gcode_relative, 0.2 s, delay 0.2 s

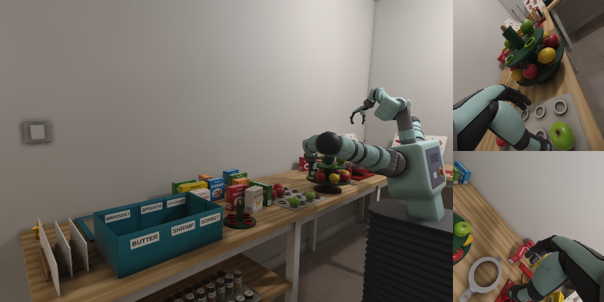R 454 -298 413, 0 0 -100, 100 0 0, 51, tips 12 7 104, 18 71 105, 4 71 105. L 451 212 138, 0 0 -100, -53 85 0, 63, tips 12 -2 105, 18 -77 106, 3 -77 105. Base. Camera -306 1463 479, 75 -64 -15, -65 -76 1

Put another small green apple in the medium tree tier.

T1 G91 G1 X0.3 Y0.0 Z-0.1 A0.0 B0.0 C0.0 S51.5
T2 G91 G1 X-0.6 Y0.9 Z-15.0 A0.1 B-0.1 C-0.2 S62.6
